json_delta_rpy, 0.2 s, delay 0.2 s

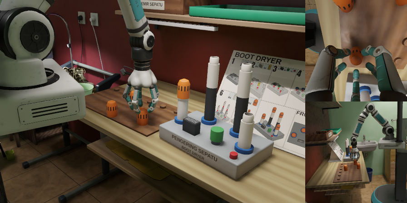R 460 181 839, 0 1 -100, 82 -57 0, 55, tips 0 -36 146, 34 -11 146, 21 29 146, -21 29 146, -35 -11 146. Base. Camera -1 -692 1254, 47 80 -37, 87 -50 1

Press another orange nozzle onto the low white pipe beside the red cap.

{"arm": {"position": {"x": 0.1, "y": 0.4, "z": -1.1}}}
